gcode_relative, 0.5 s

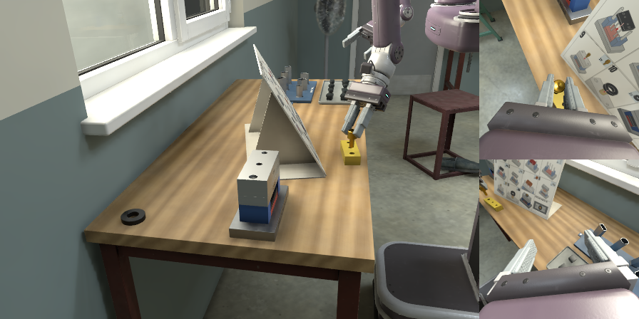R 349 -224 200, 68 59 -44, 73 -62 30, 94. L 348 318 92, 34 55 -76, 85 -53 0, 23. Base. Camera 350 1331 471, 26 -87 -41, -96 -26 -6

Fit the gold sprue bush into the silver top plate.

T1 G91 G1 X-0.1 Y0.1 Z0.1
T2 G91 G1 X33.6 Y88.3 Z29.1 A0.6 B0.0 C6.5 S0.1
